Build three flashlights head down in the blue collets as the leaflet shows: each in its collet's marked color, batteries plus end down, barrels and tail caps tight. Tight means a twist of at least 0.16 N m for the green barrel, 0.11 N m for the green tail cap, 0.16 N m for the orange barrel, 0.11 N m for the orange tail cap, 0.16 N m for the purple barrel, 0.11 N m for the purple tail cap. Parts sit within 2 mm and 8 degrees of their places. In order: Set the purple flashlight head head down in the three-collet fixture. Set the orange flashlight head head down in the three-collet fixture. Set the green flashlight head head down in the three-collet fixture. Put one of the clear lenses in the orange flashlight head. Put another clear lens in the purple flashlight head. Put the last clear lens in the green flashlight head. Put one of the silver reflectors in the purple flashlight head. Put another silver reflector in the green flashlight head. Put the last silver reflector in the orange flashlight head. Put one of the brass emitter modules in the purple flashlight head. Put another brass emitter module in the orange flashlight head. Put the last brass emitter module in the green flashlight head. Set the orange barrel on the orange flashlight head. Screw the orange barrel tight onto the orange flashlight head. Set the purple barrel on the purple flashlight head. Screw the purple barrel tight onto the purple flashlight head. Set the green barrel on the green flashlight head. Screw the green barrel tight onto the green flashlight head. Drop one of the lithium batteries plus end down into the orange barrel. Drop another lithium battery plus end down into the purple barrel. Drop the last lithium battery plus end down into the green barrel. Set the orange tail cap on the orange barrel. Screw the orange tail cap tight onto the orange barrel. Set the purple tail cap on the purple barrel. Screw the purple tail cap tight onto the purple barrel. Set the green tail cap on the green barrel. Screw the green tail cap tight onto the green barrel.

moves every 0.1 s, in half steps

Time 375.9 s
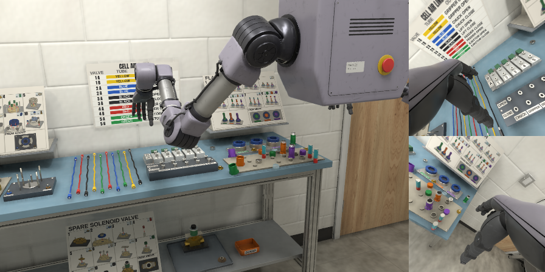C516 R640573595500600500469500595096t515488623i526605624m505606625r484606622l460602603e696555512 L438573571500600500531500405096t515512623i526395624m505394625r484394622l460398603e477563485

hold
Rm500498500
Rm500481499r501490501l500498501
Rm500456485r504458494l505476507
Rm500446462r505437467l511447495
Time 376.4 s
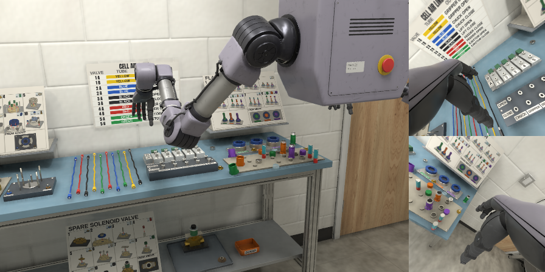C516 R640573595500600500469500595091t515488623i526605624m505582622r486588622l462594607e696555512 L438573571500600500531500405096t515512623i526395624m505394625r484394622l460398603e477563485

Ri500499500m500461457r503451447l512441467
Rm500484471r501480455l507464454
Rl501492467
Ri500501500m500499494r500501493l499502486
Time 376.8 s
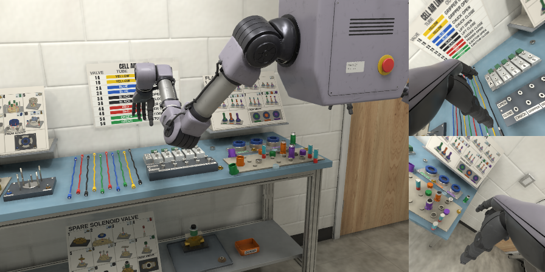C516 R640573595500600500469500595071t515488623i526604625m505543579r489540568l473537565e696555512 L438573571500600500531500405096t515512623i526395624m505394625r484394622l460398603e477563485

Rm500500495l500501494
R500498500r500500499 L500498500
R500490500e500490500 L500490500e500490500
R500478500e500478500 L500478500e500476500
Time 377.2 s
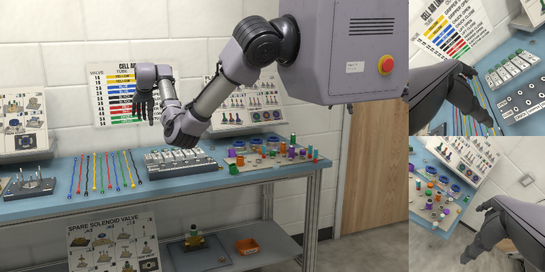C516 R640572595500600500469500595072t515488623i526605625m505544574r489540566l473538560e696555512 L438573571500600500531500405096t515512623i526395624m505394625r484394622l460398603e477563485

R500466500e499466499 L500464500e500464500
R500458500e501458501 L500458500e500458500
R500448500e507448504 L500448500e499454501
R500446500e508444506 L500446500e497452503
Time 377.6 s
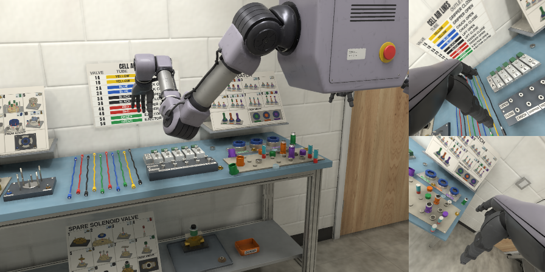C516 R640564595500600500469500595072t515488623i526605625m505544574r489540566l473537560e697546513 L438564571500600500531500405096t515512623i526395624m505394625r484394622l460398603e477554485

R500450500e504450502 L500450500e499454501
R500456500e500454500 L500456500e500456500
R500456500e500456500 L500458500e500456500
R500456500e500456500 L500458500e500458500
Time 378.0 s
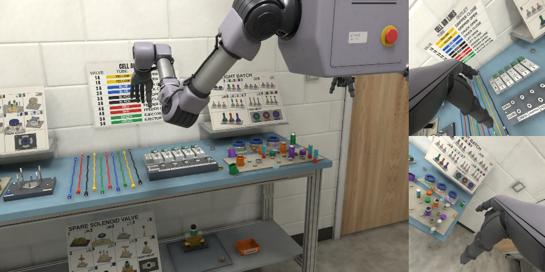C516 R640554595500600500469500595072t515488623i526605625m505544574r489540566l473537560e697536513 L438554571500600500531500405096t515512623i526395624m505394625r484394622l460398603e477545486

R500456500e500456500 L500458500e500456500
R500458500e500458500 L500456500e500456500
R500460500e499460499 L500458500e500458500
R500456500e500456500 L500456500e500456500
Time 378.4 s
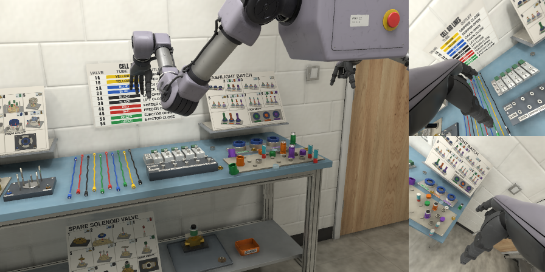C516 R640545595500600500469500595072t515488623i526605625m505544574r489540566l473537560e697527513 L438545571500600500531500405096t515512623i526395624m505394625r484394622l460398603e477536486

R500456500e500456500 L500458500e500456500
R500454500e500454500 L500456500e500456500
R500456500e500456500 L500456500e501456501
R500460500e499460499 L500458500e500458500
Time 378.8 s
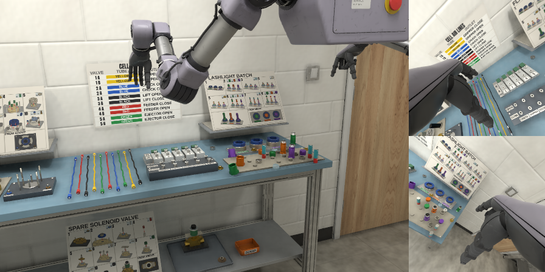C516 R640536595500600500469500595072t515488623i526605625m505544574r489540566l473537560e697518513 L438536571500600500531500405096t515512623i526395624m505394625r484394622l460398603e477527486

R500458500e500458500 L500458500e500458500
R500458500e500458500 L500458500e500458500
R500456500e500456500 L500458500e500456500
R500458500e499458499 L500458500e500456500
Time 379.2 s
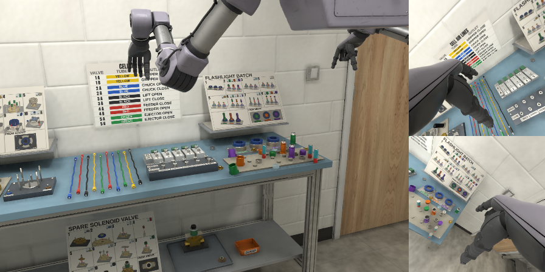C516 R640528595500600500469500595072t515488623i526605625m505544574r489540566l473537560e697509513 L438528571500600500531500405096t515512623i526395624m505394625r484394622l460398603e477518486

R500462500e496462496 L500462500e501458499
R500470500e490470493 L500468500e503460497
R500482500e492482494 L500480500e503474497
hold
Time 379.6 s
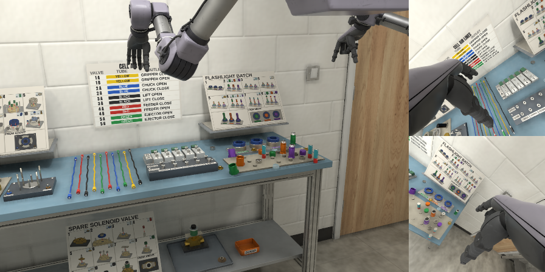C516 R640521595500600500469500595072t515488623i526605625m505544574r489540566l473537560e696503512 L438521571500600500531500405096t515512623i526395624m505394625r484394622l460398603e477511485

hold
R500498500
hold
hold
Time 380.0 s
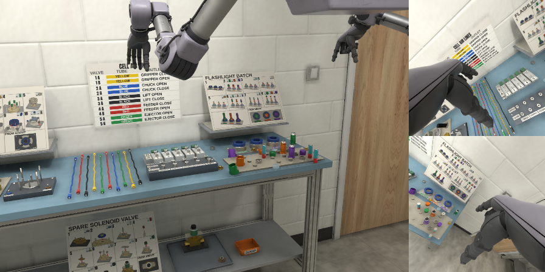C516 R640521595500600500469500595072t515488623i526605625m505544574r489540566l473537560e696503512 L438521571500600500531500405096t515512623i526395624m505394625r484394622l460398603e477511485

B501500501
B504500508
B511501520
B520502535
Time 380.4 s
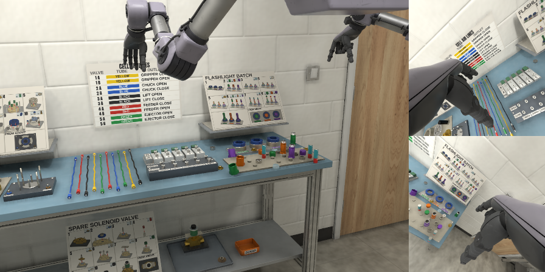C516 R635521599500600500466500594072t515488623i526605625m505544574r489540566l473537560e694503516 L433521568500600500534500406096t515512623i526395624m505394625r484394622l460398603e476511484

B528503549
B534503560
B538504568
B542505576
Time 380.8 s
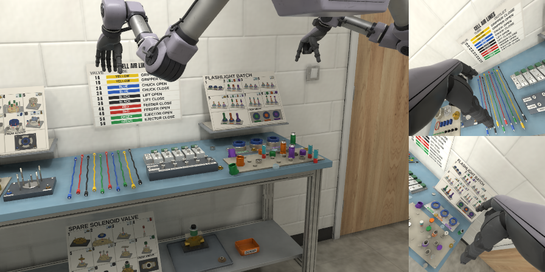C516 R604521619500600500450500587072t515488623i526605625m505544574r489540566l473537560e678503545 L410521553500600500550500413096t515512623i526395624m505394625r484394622l460398603e469511478

B544506578
B544506578
B544506578
B540505572
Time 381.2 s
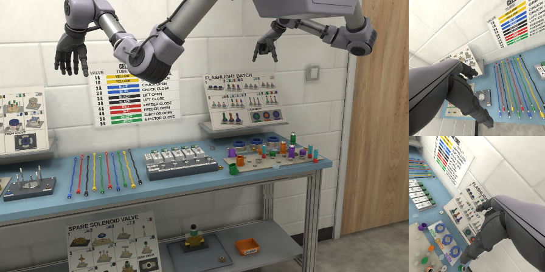C516 R560521636501600500432500573072t515488623i526605625m505544574r489540566l473537560e649503580 L386520529500600500568500427096t515512623i526395624m505394625r484394622l460398603e460511468

B536504564
B530503554
B524502543
B516501529
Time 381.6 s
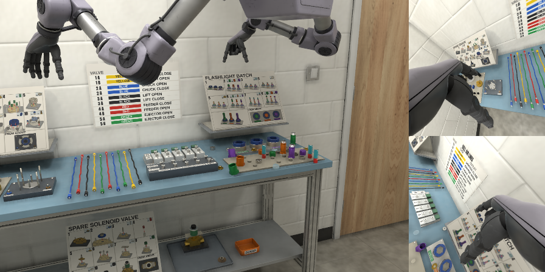C516 R530521641501600500422500563072t515488623i526605625m505544574r489540566l473537560e623503601 L373520510500600500578500437096t515512623i526395624m505394625r484394622l460398603e455511460

B508501515
hold
hold
hold
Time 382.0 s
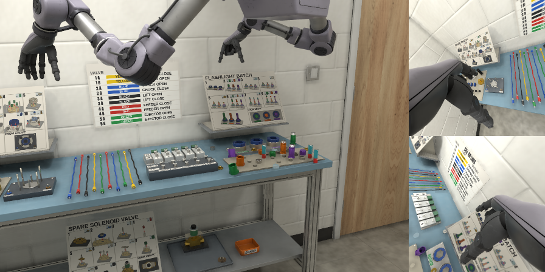C516 R527521641500600500421500561072t515488623i526605625m505544574r489540566l473537560e619503604 L373521507500600500579500439096t515512623i526395624m505394625r484394622l460398603e454511459

hold
hold
R499514496499502499500t500501500i500499500 L502514496497500497500
R499530490497506497500t500504501i500496501 L506530489496498493500
R496558481495512494500t500507501i499493501 L512556478493498490500
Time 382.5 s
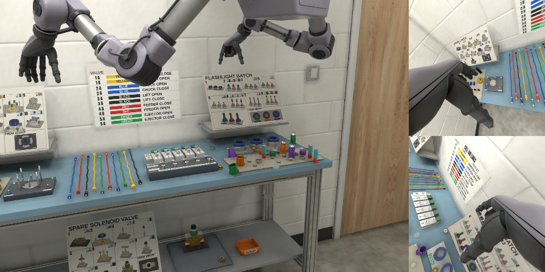C516 R527522641501600500422501562070t515489623i526604625m505544574r489540566l473537560e616508600 L373522507501600499579498439096t515512623i526395624m505394625r484394622l460398603e455511458

R498578474492516491500t500509501i499491501 L518576470491496484500
R496594466490518490500t500510500i499490500 L523588463488496481500
R496602466489518488500t500510500i499490500 L528592460487494480500
R496604466488518490500t500510500i499490500 L531592457487494480500
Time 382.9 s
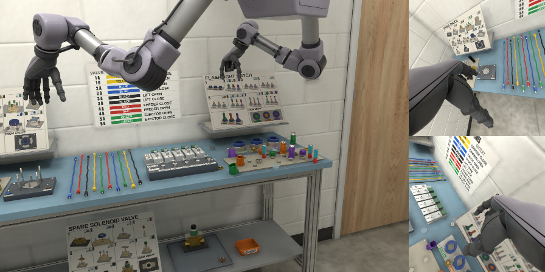C516 R526538635506600493429509570052t515500624i525592626m505544574r489540566l473537560e601526580 L377538500513599492580485441096t515512623i526395624m505394625r484394622l460398603e459514455

R498604469488520490500i500496500 L534590457488494481500
R498602469488520490500t500506500i500496500 L536584456488496481500
R495600469489520491500t500503500 L534576457489496483500
R495602469489520491500t500514499i499486499m500500498r500500498l500500498 L528560466491496487500
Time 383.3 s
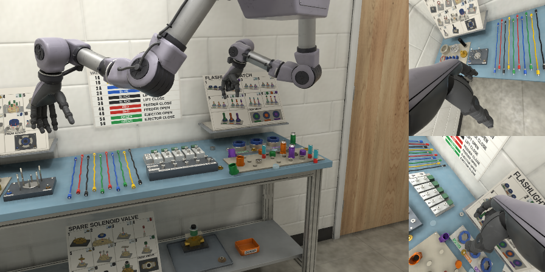C516 R526562628511598481442522579039t515510624i524584626m505544574r489540566l473537560e591532564 L386558490528595484578467447096t515512623i526395624m505394625r484394622l460398603e463517451

R497602467489520491500t500501500i500498500m500500501r500500501l500501500 L518536478493498493500
R498600469488518492500t500507499i499493499m500500499r500501500l500501500 L507516490
R497602467488520492500t500495500i501505500m500500501r500500501l500500501 L503504497499500499500
R497596470489518494500 L500500500
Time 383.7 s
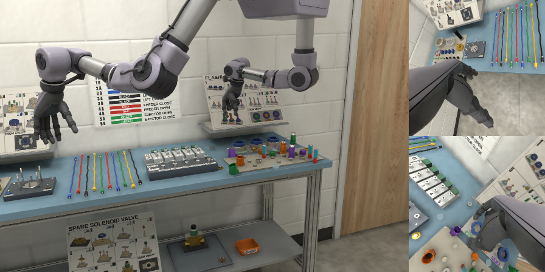C516 R526583621514595471455532583029t515516624i523576625m505544573r489540566l473538559e586533555 L388563487532593481578463449096t515512623i526395624m505394625r484394622l460398603e465518450

R495592472487518495500 L500500500
R499568479492514497500
R500546486496510498500
R500520494
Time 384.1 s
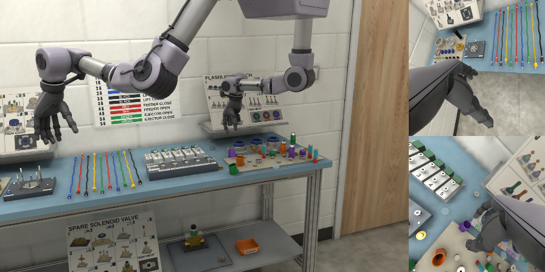C516 R525598616513592463465539585036t515512624i524581626m505543574r489540566l473538559e582534553 L388563487532593481578463449096t515512623i526395624m505394625r484394622l460398603e465518450

hold
R500500500500500500500
R500500500
R500502500
R500512503
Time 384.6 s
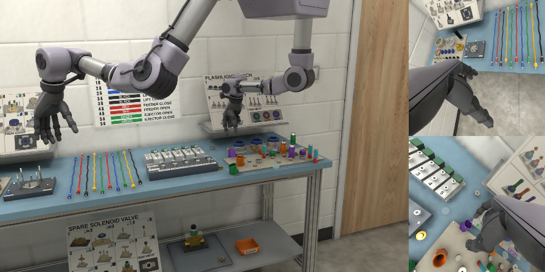C516 R525599615513592463465539585036t515512624i524581626m505543574r489540566l473538559e582534553 L388563487532593481578463449096t515512623i526395624m505394625r484394622l460398603e465518450

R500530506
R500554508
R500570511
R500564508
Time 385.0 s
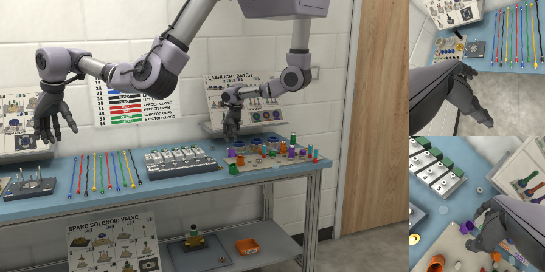C516 R525611617513592463465540585036t515512624i524581626m505543574r489540566l473538559e580533555 L388563487532593481578463449096t515512623i526395624m505394625r484394622l460398603e465518450

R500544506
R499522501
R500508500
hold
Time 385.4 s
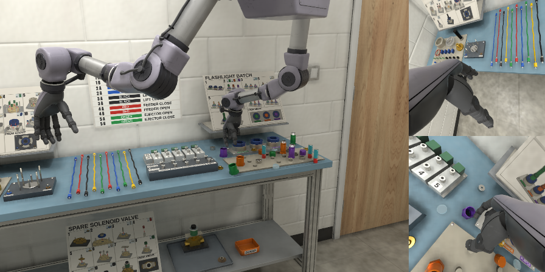C516 R525615618513592463465539585036t515512624i524581626m505543574r489540566l473538559e578533557 L388563487532593481578463449096t515512623i526395624m505394625r484394622l460398603e465518450

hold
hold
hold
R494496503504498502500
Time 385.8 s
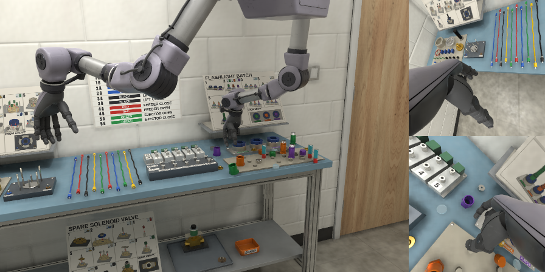C516 R525615618513592463465539585036t515512624i524581626m505543574r489540566l473538559e578533557 L388563487532593481578463449096t515512623i526395624m505394625r484394622l460398603e465518450

R487494507508496503500
R474496513517492506500
R462500521524490511500
R455504525528486512500
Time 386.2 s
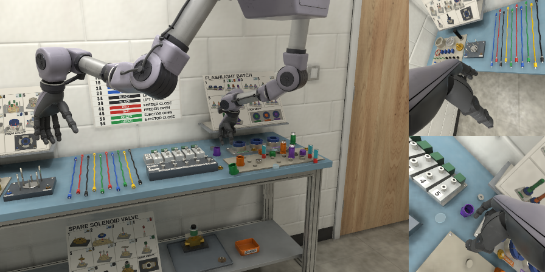C516 R519614621509597476458526587036t515512624i524581626m505543574r489540566l473538559e576533555 L388563487532593481578463449096t515512623i526395624m505394625r484394622l460398603e465518450

R454504527531486512500
R454504524532486514500
R457506521528488515500
R471512516519492512500
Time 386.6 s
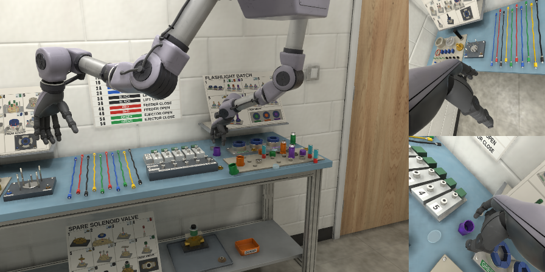C516 R510616627502600496448504586036t515512624i524581625m505543574r489540566l473538559e572533554 L388563487532593481578463449096t515512623i526395624m505394625r484394622l460398603e465518450

R481516512512494508500
R493512504
hold
hold
hold
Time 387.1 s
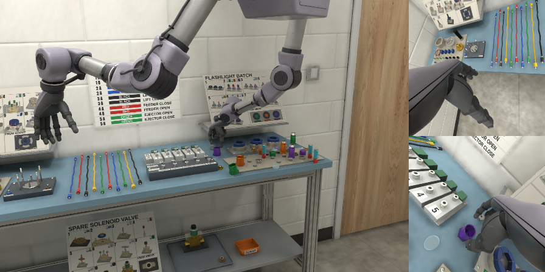C516 R508617628500600500447500585036t515512624i524581626m505543574r489540566l473538559e571533556 L388563487532593481578463449096t515512623i526395624m505394625r484394622l460398603e465518450

hold
hold
R501514499t500505500i500497500
R501528499t500506500i500495500
R501534499
